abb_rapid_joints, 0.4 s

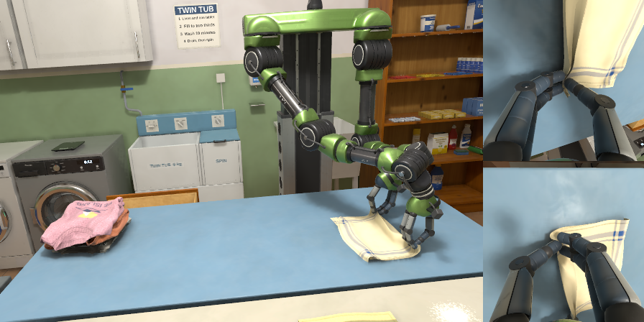R joints -32 42 49 20 -72 116, 639 120 889, 12 -25 -96, -1 -97 25, 0, tips 0 -11 144, 12 -1 146, -12 -1 146. L joints 6 -7 111 59 -101 98, 416 119 887, 2 -31 -95, 0 -95 31, 0, tips 0 10 146, 12 -6 147, -12 -6 146. Torso joints 668. Base. Camera 1482 -430 1458, -95 7 -31, 9 99 -6
T_ROB_R: MoveAbsJ [-31.7,41.9,48.9,19.5,-72.5,115.8], vmax, fine, tool0;
T_ROB_R: g_MoveTo 0.0;
T_ROB_R: Set_thumb [0.0,-11.0,144.4];
T_ROB_R: Set_index [11.5,-0.7,145.6];
T_ROB_R: Set_middle [-11.5,-0.8,145.8];
T_ROB_L: MoveAbsJ [5.9,-7.2,111.2,59.5,-101.3,98.4], vmax, fine, tool0;
T_ROB_L: g_MoveTo 0.0;
T_ROB_L: Set_thumb [0.0,9.6,145.6];
T_ROB_L: Set_index [11.5,-5.9,146.7];
T_ROB_L: Set_middle [-11.5,-5.9,146.2];
Set_torso [667.6];
Set_base [0.0,0.0,0.0];

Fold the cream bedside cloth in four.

T_ROB_R: MoveAbsJ [-33.1,45.0,41.5,18.9,-68.3,116.0], vmax, fine, tool0;
T_ROB_R: g_MoveTo 0.1;
T_ROB_R: Set_thumb [0.0,13.9,130.4];
T_ROB_R: Set_index [11.5,-20.0,133.6];
T_ROB_R: Set_middle [-11.5,-20.6,134.2];
T_ROB_L: MoveAbsJ [9.1,-7.2,109.0,60.4,-102.9,95.2], vmax, fine, tool0;
T_ROB_L: Set_thumb [0.0,-17.9,129.0];
T_ROB_L: Set_index [11.5,17.2,135.0];
T_ROB_L: Set_middle [-11.5,14.2,135.7];
Set_base [0.0,0.1,0.0];
